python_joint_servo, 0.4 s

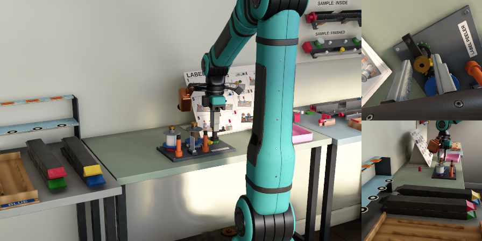R joints -4 -7 128 0 58 -87, 530 31 69, 0 0 -100, -100 -2 0, 30. Camera -1042 405 568, 95 -15 -28, -16 -99 -1
arm.servo_j([-0.068, -0.117, 2.238, -0.004, 1.014, -1.518])
arm.gripper.move(0.030)

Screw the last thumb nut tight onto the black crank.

arm.servo_j([-0.066, -0.116, 2.238, -0.003, 1.015, -2.483])
